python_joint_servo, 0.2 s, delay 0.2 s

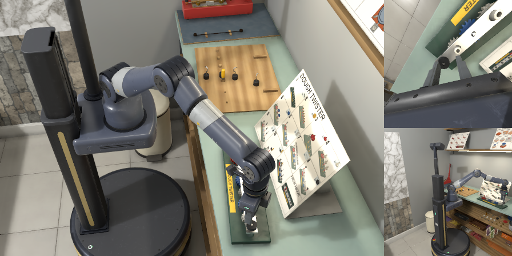R joints 54 62 41 0 76 160, 429 -511 104, 0 -1 -100, 56 83 0, 37. Torso joints 503. Base. Camera 192 -1176 1162, 7 70 -71, 99 -12 -2
arm.servo_j([0.946, 1.084, 0.720, -0.001, 1.331, 2.792])
arm.gripper.move(0.037)
torso.move(0.503)
base.move(0.000, 0.000, 0.000)

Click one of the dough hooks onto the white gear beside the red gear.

arm.servo_j([0.889, 0.932, 0.993, 0.001, 1.207, 2.540])
